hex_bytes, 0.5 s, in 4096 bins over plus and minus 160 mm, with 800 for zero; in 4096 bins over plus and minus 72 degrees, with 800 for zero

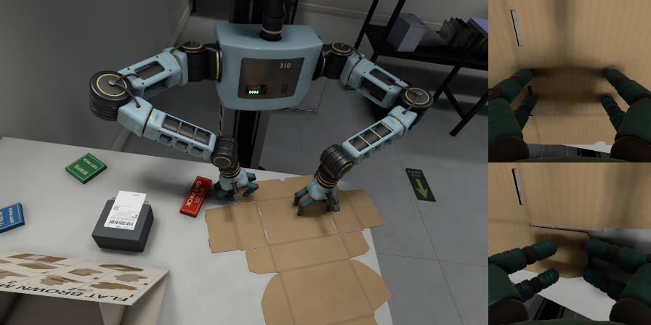R 68 765 528, 27 96 6, -94 28 -21, 26, tips 19 -19 109, 19 22 110, -19 23 110, -19 -20 109. L 305 754 494, 0 100 0, -98 0 -21, 83, tips 19 49 131, 19 -50 131, -19 -51 131, -19 49 131. Base. Camera 770, 8 75 66, 99 -11 0

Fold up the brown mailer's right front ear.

800587662800800800D138008008008007E07E88007E67EE8008008007FE8047FE8008008003ED8008008008008008008008107FF800800800800800800
